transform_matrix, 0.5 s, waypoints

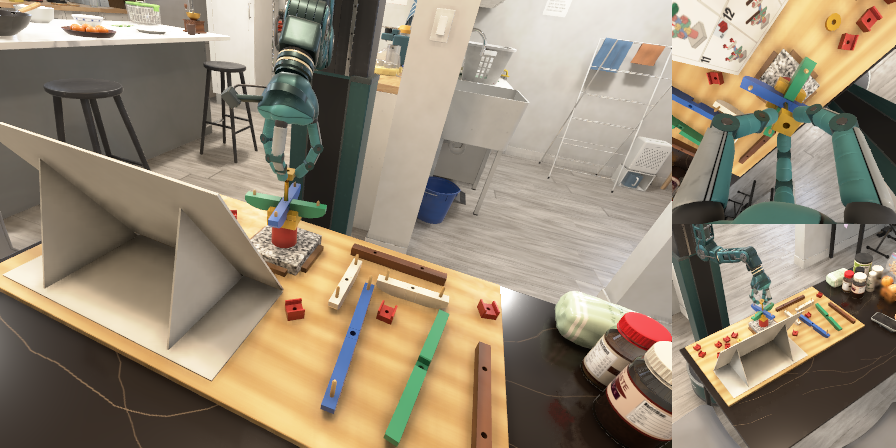R 385 85 197, 2 -1 -100, -99 -15 -1, 25, tips 0 -17 151, 18 11 152, -21 12 152. Base. Camera 888 321 444, -82 -21 -54, -32 94 12
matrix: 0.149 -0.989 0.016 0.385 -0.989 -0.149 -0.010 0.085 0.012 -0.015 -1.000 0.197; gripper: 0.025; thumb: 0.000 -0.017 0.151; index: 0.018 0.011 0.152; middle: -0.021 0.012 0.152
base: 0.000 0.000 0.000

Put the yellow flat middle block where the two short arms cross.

matrix: 0.149 -0.989 0.014 0.385 -0.989 -0.149 -0.018 0.085 0.020 -0.011 -1.000 0.178; gripper: 0.010; thumb: 0.000 -0.016 0.150; index: 0.006 0.009 0.147; middle: -0.008 0.010 0.147
